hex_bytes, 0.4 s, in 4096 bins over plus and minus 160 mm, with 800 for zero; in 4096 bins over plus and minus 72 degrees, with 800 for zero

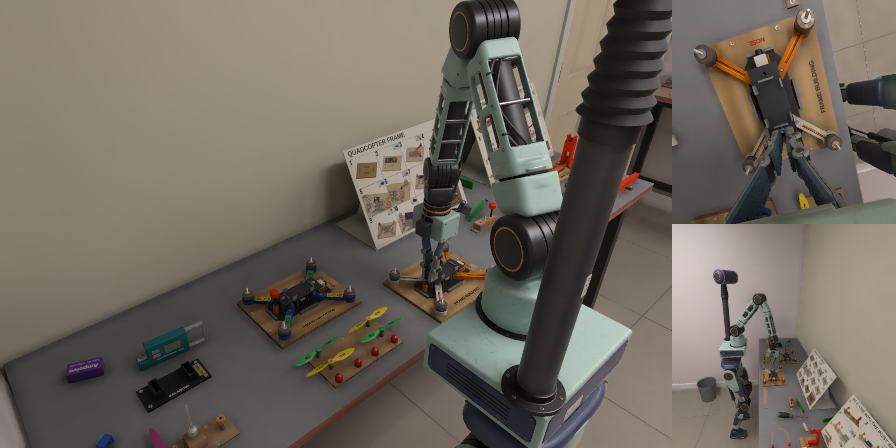R 227 767 1000, 0 100 -1, 62 -1 -79, 8. Base. Camera 833, -1 53 85, 100 1 0

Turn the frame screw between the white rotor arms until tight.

8098148018057FF6D5E41800800800
